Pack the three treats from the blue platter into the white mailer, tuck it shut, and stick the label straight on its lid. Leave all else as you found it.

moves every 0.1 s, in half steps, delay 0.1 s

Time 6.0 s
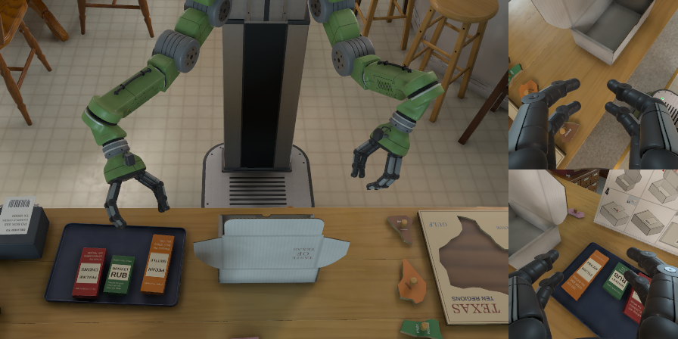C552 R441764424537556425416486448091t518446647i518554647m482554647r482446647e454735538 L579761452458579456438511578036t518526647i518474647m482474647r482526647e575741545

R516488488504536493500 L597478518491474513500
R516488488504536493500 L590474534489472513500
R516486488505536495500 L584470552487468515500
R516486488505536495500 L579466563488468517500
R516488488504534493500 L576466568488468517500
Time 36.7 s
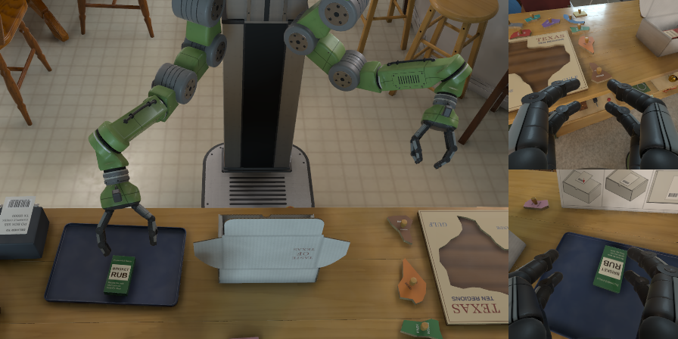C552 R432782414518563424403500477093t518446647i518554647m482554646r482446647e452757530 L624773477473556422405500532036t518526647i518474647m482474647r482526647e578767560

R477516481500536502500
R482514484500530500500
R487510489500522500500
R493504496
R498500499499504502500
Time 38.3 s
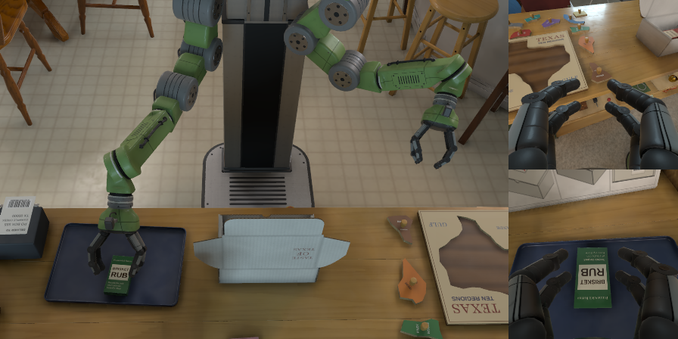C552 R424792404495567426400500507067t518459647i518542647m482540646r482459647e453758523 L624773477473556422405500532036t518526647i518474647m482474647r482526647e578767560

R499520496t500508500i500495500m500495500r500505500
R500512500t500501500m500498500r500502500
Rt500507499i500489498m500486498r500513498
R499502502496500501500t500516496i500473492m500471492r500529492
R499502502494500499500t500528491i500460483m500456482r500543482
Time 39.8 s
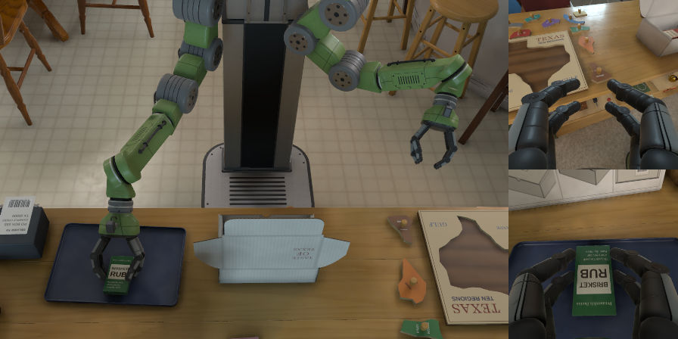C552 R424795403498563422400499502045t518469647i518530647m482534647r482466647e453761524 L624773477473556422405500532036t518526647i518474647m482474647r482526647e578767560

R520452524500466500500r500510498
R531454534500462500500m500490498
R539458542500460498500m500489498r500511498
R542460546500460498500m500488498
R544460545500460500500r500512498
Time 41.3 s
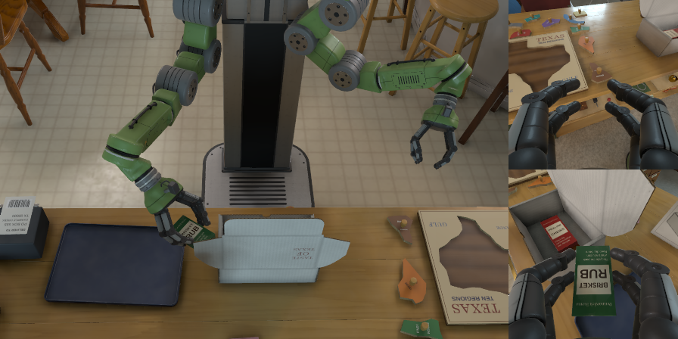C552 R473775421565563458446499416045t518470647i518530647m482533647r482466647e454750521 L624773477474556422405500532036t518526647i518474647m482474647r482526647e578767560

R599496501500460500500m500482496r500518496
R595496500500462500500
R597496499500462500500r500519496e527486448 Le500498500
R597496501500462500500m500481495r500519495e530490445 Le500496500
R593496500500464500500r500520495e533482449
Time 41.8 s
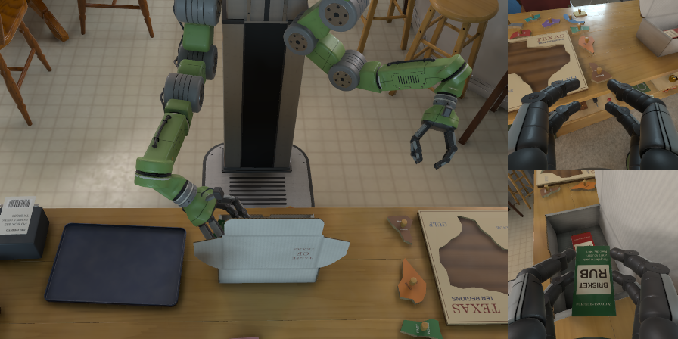C552 R499774421576563483479500402045t518470647i518530647m482533647r482467647e460746509 L624773477473556422405500532036t518526647i518474647m482474647r482526647e578767560

R584494500500468500500m500480495
R564494501500476498500r500521495
R542496502500484498500m500479495
R517498502500492500500r500522495 L499498502
R505498503m500478494r500522494
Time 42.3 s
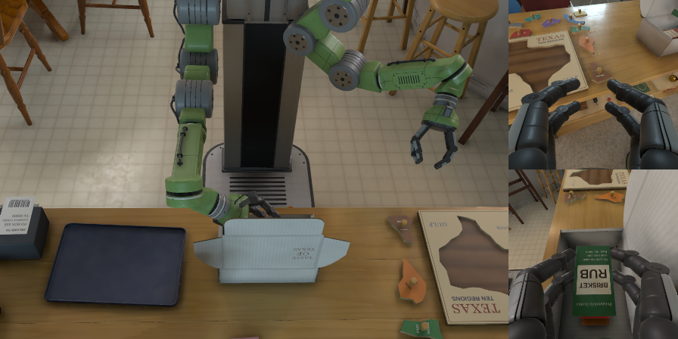C552 R517774421578563502502500400045t518470647i518530647m482533647r482467647e468740498 L624773477473556422405500532036t518526647i518474647m482474647r482526647e578767560

Rr500523494
Rm500477494
R498500500r500524494
R499510502
R499522502m500476494
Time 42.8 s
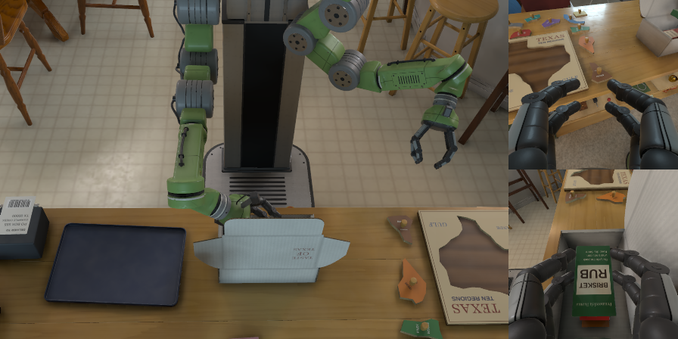C552 R517774421578563502502500400045t518470647i518530647m482533647r482467647e468740497 L624773477473556422405500532036t518526647i518474647m482474647r482526647e578767560

R500542502r500525493
R500558502m500475494
R500560502m500475493r500526493
R500548502m500474493
R500528502r500527493
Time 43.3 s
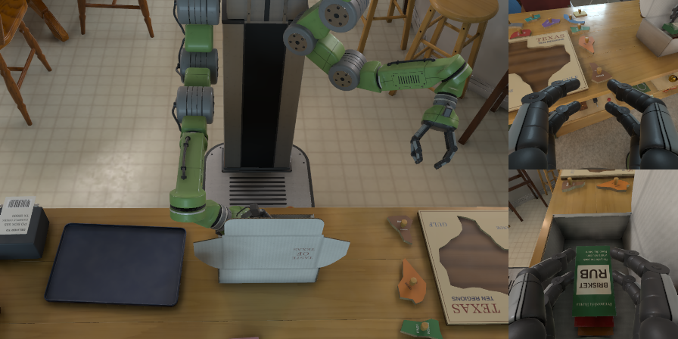C552 R518787421578563502503500400045t518470647i518530647m482533647r482467647e468745497 L624773477473556422405500532036t518526647i518474647m482474647r482526647e578767560

R499514502r500527492
Rm500473493r500528492
hold
Rm500472492
Rr500529492
Rt500497500i500503500m500475493r500526492
Rt500491500i500509500m500481495r500520494
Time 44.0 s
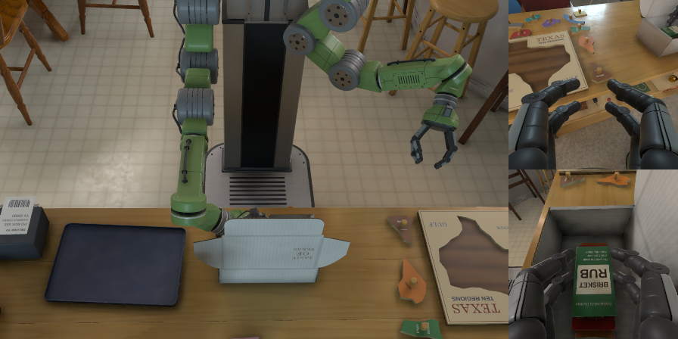C552 R518790421578563502502500400045t518469647i518530647m482533647r482467647e468747497 L624773477473556422405500532036t518526647i518474647m482474647r482526647e578767560

Rt500486500i500514500m500487497r500513496
Rt500483500i500518500m500495499r500505499
Rt500486500i500514500m500500499r500501500
Ri500509500m500503500r500497500
Rm500506500r500494500
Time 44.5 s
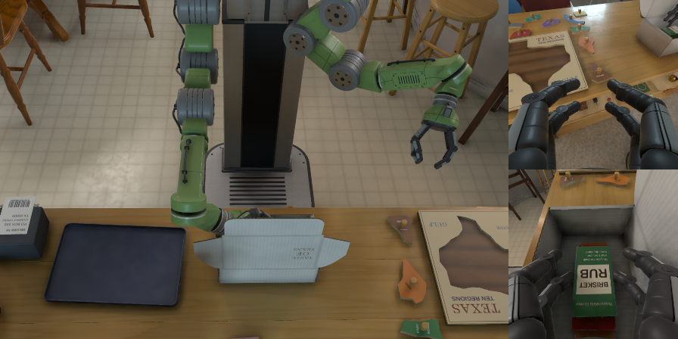C552 R518790421578563502502500400084t518450647i518549647m482535646r482466646e468747497 L624773477473556422405500532036t518526647i518474647m482474647r482526647e578767560

Rm500509501r500491501
Rm500512501r500487501
Rm500512500r500488500
hold
Rm500505499r500495499
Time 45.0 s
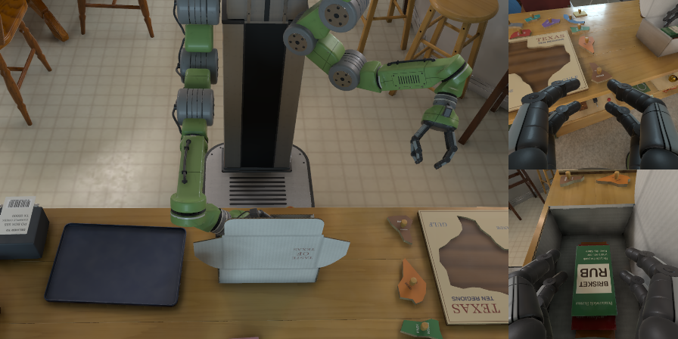C552 R518790421578563502502500400088t518448647i518552647m482548647r482452647e468747497 L624773477473556422405500532036t518526647i518474647m482474647r482526647e578767560

hold
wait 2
R500496502
R499490502
R495474503
R491456506
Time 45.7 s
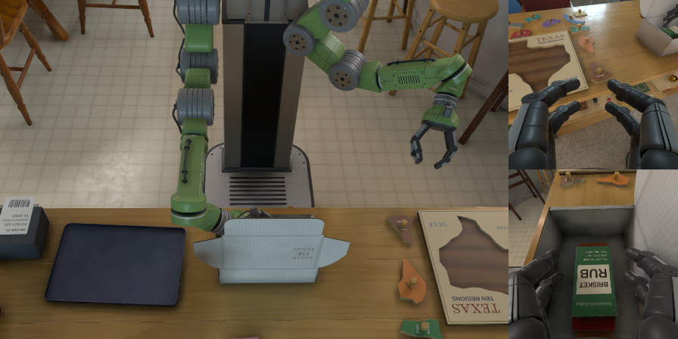C552 R518789421578563502502500400088t518448647i518552647m482552646r482448646e468747497 L624773477473556422405500532036t518526647i518474647m482474647r482526647e578767560

R486438510500502500500
R477432516500506500500
R466434529500510498500
R456440541500516498500
R448448549500520498500
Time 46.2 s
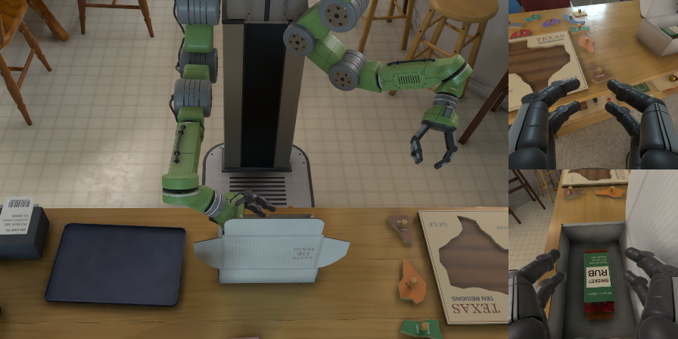C552 R513775424578563498498499400088t518448647i518552647m482552646r482448646e466743503 L624773477473556422405500532036t518526647i518474647m482474647r482526647e578767560

R450456549501520498500
R462470538501516498500
R477482522501510498500
R490494511
hold
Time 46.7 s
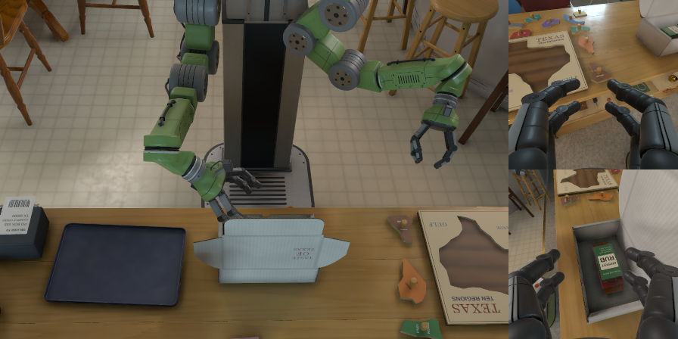C552 R502765434577562485481499402088t518448647i518552647m482552646r482448646e462745518 L624773477473556421405500532036t518526647i518474647m482474647r482526647e578767560

hold
hold
R500490500499500504500t500505500i500498500m500497500r500503500
R501480496496500507500t500511500i500492500m500491500r500509500e504498493 Le500498500
R504462489489502515500t500513500i500489500m500487500r500513500
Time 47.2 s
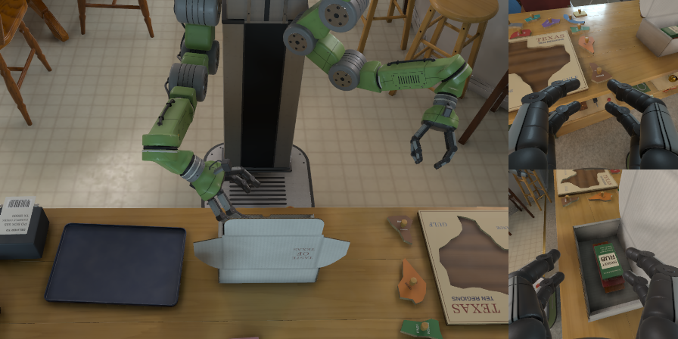C552 R502764434577562485481499402087t518448647i518551647m482551646r482448646e462744518 L624773477473556422405500532036t518526647i518474647m482474647r482526647e578767560

R506448484485504522500i500489500m500488500r500512500
R508434482482504529500i500488500m500488500r500512500
R508430482481504531500t500502500i500488500m500488500r500512500
R509428479481504531500t500507500i500490500m500495500r500505500
R509430479480504529500i500495500m500495500r500505500
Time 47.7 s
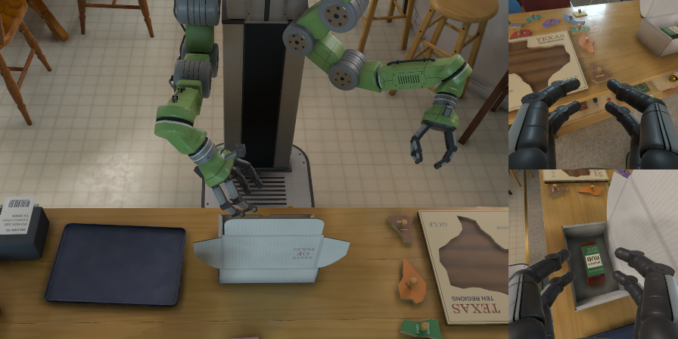C552 R503751429562574474481483403058t518461647i518536647m482534646r482466646e466738515 L624773477473556422405500532036t518526647i518474647m482474647r482526647e578767560

R507432480480504529500i500497500r500503500
R507432480480506529500m500499500r500501500
R507434480481506531500t500507498i500489497m500491498r500509498
R509438477480506529500t500503500i500499500m500499500r500501500
R508450471480504529500t500505499i500493499m500493499r500507499
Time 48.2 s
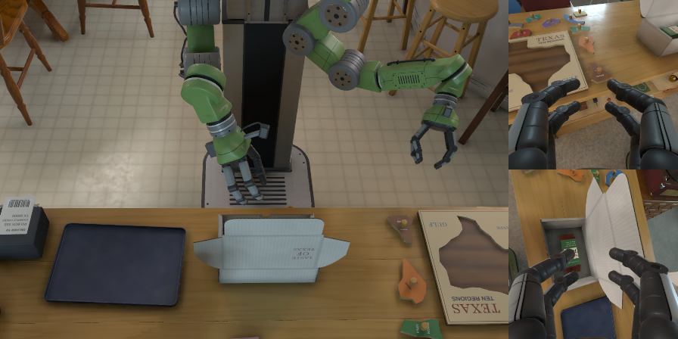C552 R505734422539582459485462409043t518469647i518528646m482529646r482471646e473728510 L624773477474556422405500532036t518526647i518474647m482474647r482526647e578767560

R504464466481504531500t500499501i500504501m500503501r500497501
R503476460481504531500
R502484456480504529500
R502488458480504529500
R501490463482504527500
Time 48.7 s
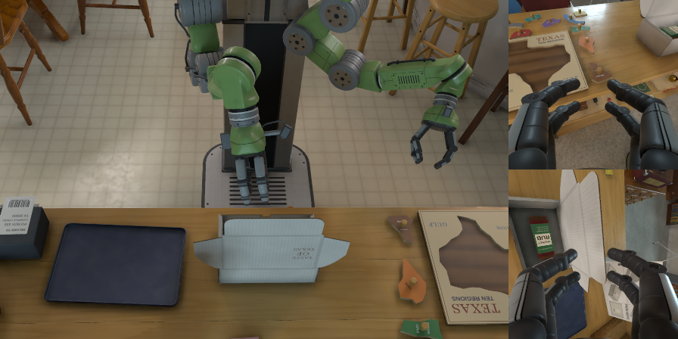C552 R506725413517582446494446416040t518471647i518527646m482528646r482472646e482723504 L624773477474556422405500532036t518526647i518474647m482474647r482526647e578767560

R502492473486504518500i500501500
R500496484490502511500
hold
hold
R499500502498500500500
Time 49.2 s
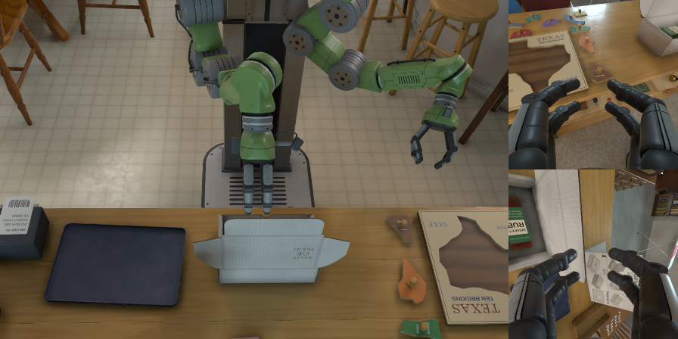C552 R506723405502577436502436423042t518471647i518529646m482529647r482471647e487724501 L624773477473556422405500532036t518526647i518474647m482474647r482526647e578767560

Re506516484
Re505516485 Le502498500
hold
hold
R496506501500500500500t500503500i500498500m500497500r500503500
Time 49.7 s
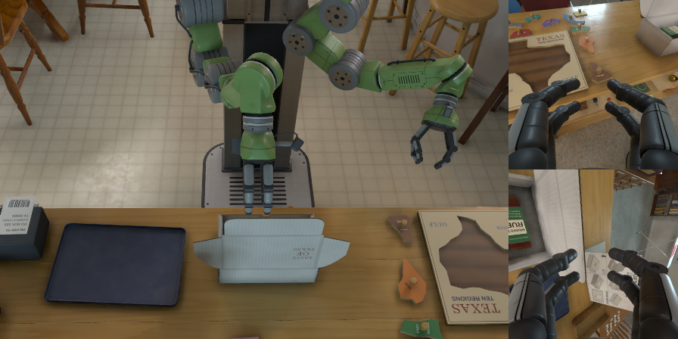C552 R506723405501576436502436424042t518471647i518529646m482529647r482471647e488727500 L624773477473556422405500532036t518526647i518474647m482474647r482526647e578766560

R498514500502500500500t500506500i500495500m500495500r500505500
R498526499504500499500
R497534497504500501500t500506500i500495500m500495500r500505500
R497536497504500501500t500506500i500495500m500495500r500505500
R498530499t500506500i500495500m500495500r500505500
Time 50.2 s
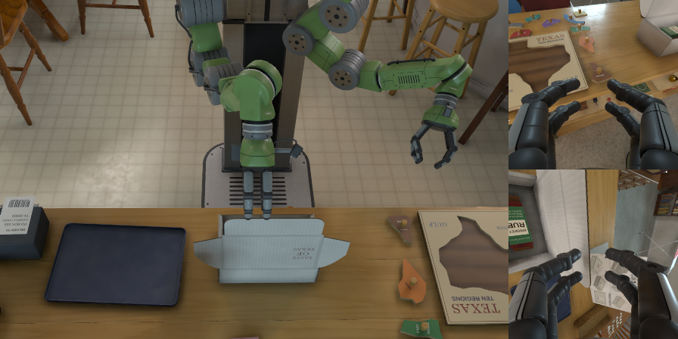C552 R506728404501578437502437422031t518477647i518524646m482524647r482476647e487729500 L624773477473556422405500532036t518526647i518474647m482474647r482526647e577766560

R499524502t500506500i500495500m500495500r500505500
R497520505t500506500i500495500m500495500r500505500
R498514509t500506500i500495500m500495500r500505500
R496510511498500499500t500506500i500495500m500495500r500505500
R498506511496500499500t500506500i500495500m500495500r500505500
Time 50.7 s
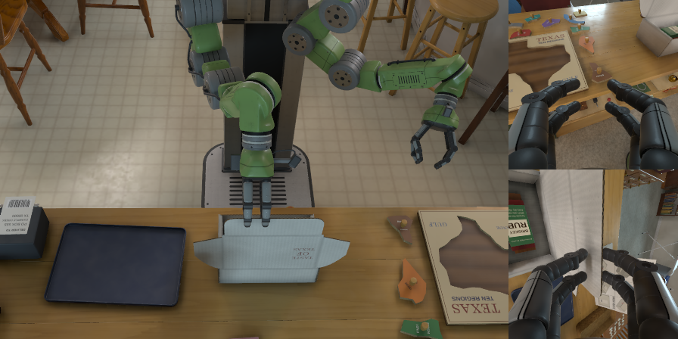C552 R506734404501579438502438421016t518486647i518518646m482517647r482483647e487733501 L624773477473556422405500532036t518526647i518474647m482474647r482526647e577766560

R496504511494500499500t500506500i500495500m500495500r500505500
R497502513494500499500t500506500i500495500m500495500r500505500
R497502515494500499500t500501500i500500499m500499500r500505500
R498506517490500500500t500500499i500500499r500505500
R499512521484500500500m500500499r500505500
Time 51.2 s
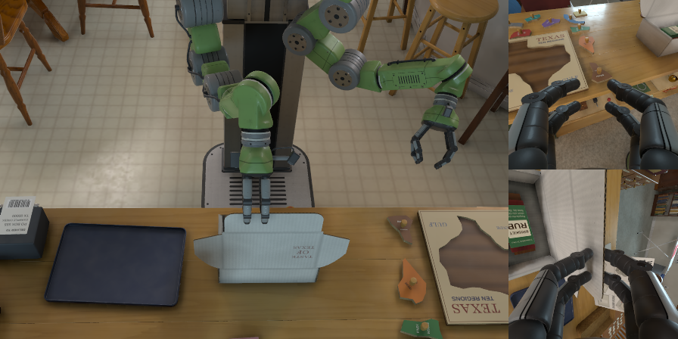C552 R506736407502575434502434425004t518493648i518514647m482513648r482490647e487739504 L624773477473556422405500532036t518526647i518474647m482474647r482526647e577766560

R498520527473500500500t500506498i500493498m500492497r500504498
R497526532467500500500t500512495i500483493m500482492r500512493
R497532530465500498500t500517491i500474488m500473487r500519488
R497536523463500499500t500515492i500473487m500472486r500520489
R497540515461500501500t500513493r500518490
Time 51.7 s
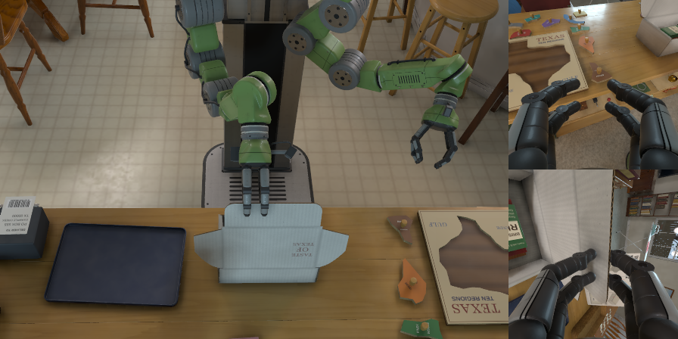C552 R506740413503557418501418443000t518498645i518514647m482513647r482496644e485757517 L624773477473556421405500532036t518526647i518474647m482474647r482526647e578766560

R498546511463502501500t500511494i500472486m500471485r500517491
R497550505463502501500t500512494i500474487m500472486
R497552497463500501500t500511494
R497552495463500501500
R497548495463500499500
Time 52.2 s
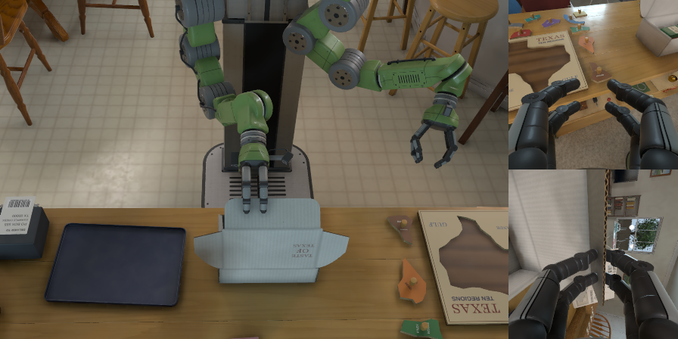C552 R506745417502528404501404472000t518500644i518513646m482513647r482500643e480777533 L624773478473556421405500532036t518526647i518474647m482474647r482526647e578766560

R497544495463500499500t500513493i500476489m500474488r500516491
R496540491463500499500
R495542487463502499500
R496540484465500500500t500514492i500478490m500476488r500518489
R499532488473498500500
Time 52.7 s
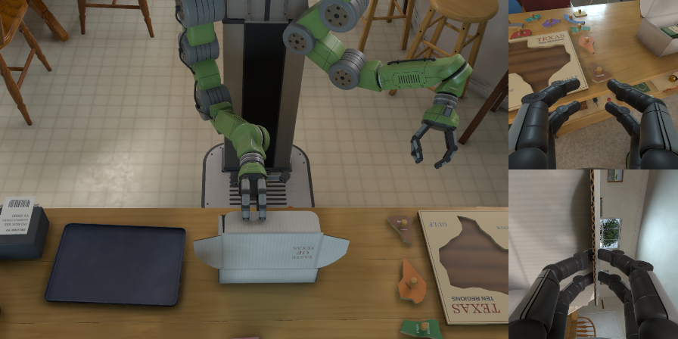C552 R505753415502491400500400509000t518498645i518512646m482512647r482498644e476788543 L624773477473556421405500532036t518526647i518474647m482474647r482526647e578766560

hold
R497502503508502500500
R496486509527502500500
R497476513537500499500t500515491m500476489r500519488
R499472513541498500500
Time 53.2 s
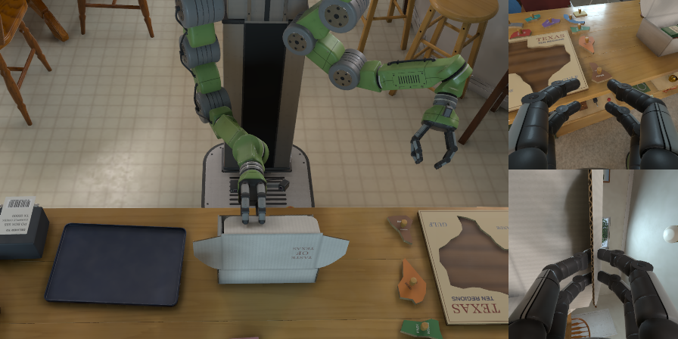C552 R505754414502486401500401514000t519498645i518512646m482512646r482498644e476789543 L624773477473556422405500532036t518526647i518474647m482474647r482526647e578766560

R500468508541498500500
R500464502541500500500
R501462496541500500500
R501462496539500501500
R500468498531500499500
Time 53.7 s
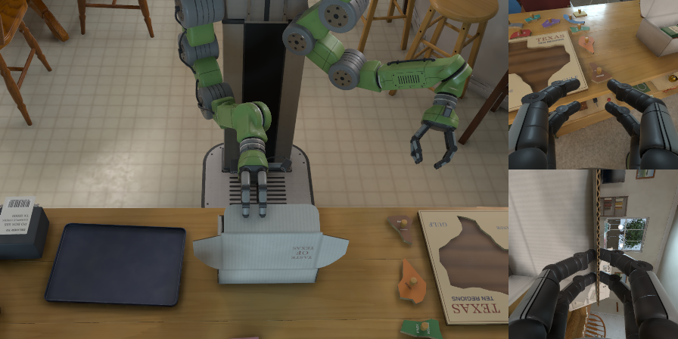C552 R505747415502522402501402478000t518499645i518512646m482511647r482498644e480778535 L624773477473556422405500532036t518526647i518474647m482474647r482526647e578766560

R498476500520500499500
R497484503510500500500
hold
hold
hold
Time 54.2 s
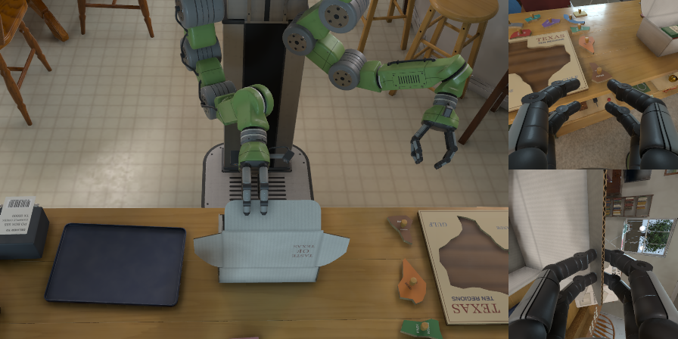C552 R506743415502537407501407463000t518499645i518512646m482512647r482499643e482769527 L624773477473556422405500532036t518526647i518474647m482474647r482526647e578766560

Rt500511493i500483493m500482492r500514491 Lt500499500i500501500m500501500r500499500
Rt500504498i500494498m500494498r500505498 Lt500495499i500507498m500507498r500493498
Rt500499500i500501500m500501500r500499500 Lt500498500i500502500m500502500r500498500
Rt500499500i500501500m500501500r500499500
Rt500498500i500502500m500501500r500498500
Rt500498500m500502500r500498500
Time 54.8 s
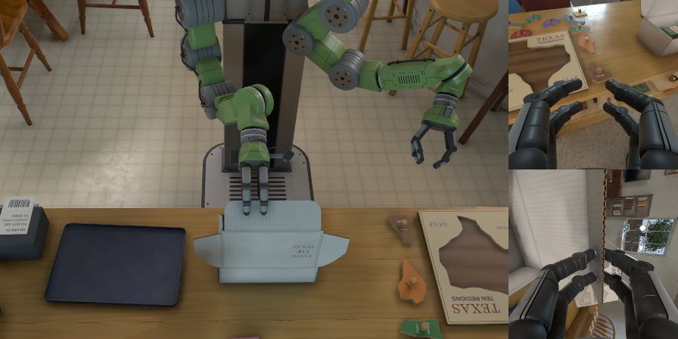C552 R506743415502537407501407463001t518497645i518514647m482514648r482497644e482769527 L624773477473556422405500532031t518523647i518477647m482477647r482523647e578766560

Rt500492500i500505499m500505499r500493500
R499500502t500485501i500511500m500510499r500486502
Rt500483501i500513500m500511499r500483502
Ri500508500m500507500r500486502
Rt500494500i500502500m500502500
